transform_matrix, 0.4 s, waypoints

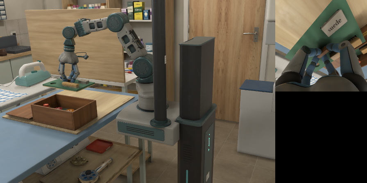R 601 -5 149, 9 14 -99, -2 99 14, 5, tips 0 -12 156, 36 0 157, 0 12 158, -20 0 157. Base. Camera -558 1188 584, 48 -82 -31, -87 -49 -4
matrix: -0.996 -0.021 0.089 0.601 -0.008 0.989 0.145 -0.005 -0.091 0.144 -0.985 0.149; gripper: 0.005; thumb: 0.000 -0.012 0.156; index: 0.036 0.000 0.157; middle: 0.000 0.012 0.158; ring: -0.020 0.000 0.157
base: 0.000 0.000 0.000

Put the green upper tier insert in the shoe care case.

matrix: -0.997 -0.025 0.071 0.505 -0.014 0.990 0.143 0.129 -0.074 0.142 -0.987 0.160; gripper: 0.000; thumb: 0.000 0.011 0.141; index: -0.006 0.000 0.134; middle: 0.000 -0.026 0.126; ring: 0.018 0.000 0.129
